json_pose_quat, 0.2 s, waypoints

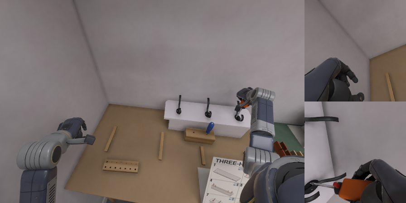R 542 -684 1144, 2 -63 -78, 100 7 -2, 35, tips 3 19 123, 21 68 124, 5 71 124, -13 67 122, -27 67 109. L 458 215 1216, 26 0 -96, -96 -1 -26, 13, tips 15 -27 124, 15 -67 126, 6 -43 74, -10 -41 66, -22 -39 60. Base. Camera 109 -12 1708, 69 -14 -71, -20 -98 0
{"right": {"position": [0.542, -0.684, 1.144], "rotation": [0.235, 0.640, 0.693, -0.235], "gripper": 0.035, "thumb": [0.003, 0.019, 0.123], "index": [0.021, 0.068, 0.124], "middle": [0.005, 0.071, 0.124], "ring": [-0.013, 0.067, 0.122], "little": [-0.027, 0.067, 0.109]}, "left": {"position": [0.458, 0.215, 1.216], "rotation": [0.092, -0.703, 0.699, -0.095], "gripper": 0.013, "thumb": [0.015, -0.027, 0.124], "index": [0.015, -0.067, 0.126], "middle": [0.006, -0.043, 0.074], "ring": [-0.010, -0.041, 0.066], "little": [-0.022, -0.039, 0.060]}, "base": [0.000, 0.000, 0.000]}

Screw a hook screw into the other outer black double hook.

{"right": {"position": [0.538, -0.683, 1.125], "rotation": [0.219, 0.642, 0.696, -0.234], "gripper": 0.020, "thumb": [0.017, 0.059, 0.110], "index": [0.020, 0.051, 0.120], "middle": [0.004, 0.061, 0.122], "ring": [-0.012, 0.061, 0.120]}, "left": {"position": [0.460, 0.213, 1.216], "rotation": [0.093, -0.703, 0.699, -0.094], "gripper": 0.014, "thumb": [0.015, -0.026, 0.124], "index": [0.015, -0.066, 0.125], "middle": [0.006, -0.044, 0.074], "little": [-0.021, -0.039, 0.060]}}
